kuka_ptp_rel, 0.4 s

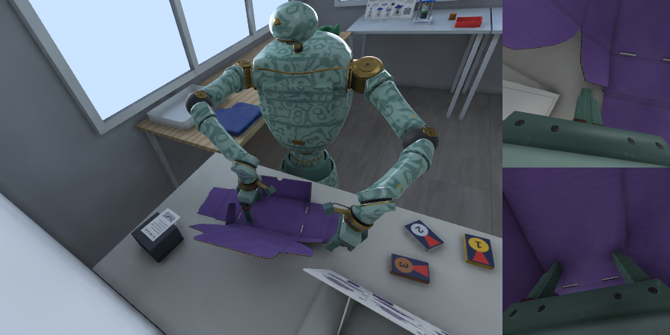R joints 111 12 -119 79 124 -76 -7, 558 -62 795, 0 0 -100, 100 3 0, 90. L joints 78 39 -64 71 112 -84 -43, 649 220 817, 18 -44 -88, -98 -2 -20, 0. Torso joints 220. Base. Camera 1076 256 1508, -66 -38 -65, -37 91 -15

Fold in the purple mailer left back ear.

R: GRIP(90.4)
L: PTP_REL {A1 -0.43, A2 -0.45, A3 0.13, A4 2.72, A5 -0.15, A6 0.93, A7 2.08}
L: GRIP(0.1)
